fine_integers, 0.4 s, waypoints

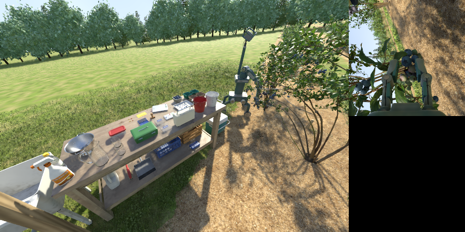R 330 -430 400, 1 -95 -30, 7 30 -95, 25. Base. Camera -486 -2786 1751, -31 75 -58, 94 32 -9
33021,-42964,40024,803,24973,-18230,2485,0,0,0

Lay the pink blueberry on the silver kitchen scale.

33148,-42933,40046,1566,24651,-17951,2485,1,1,0
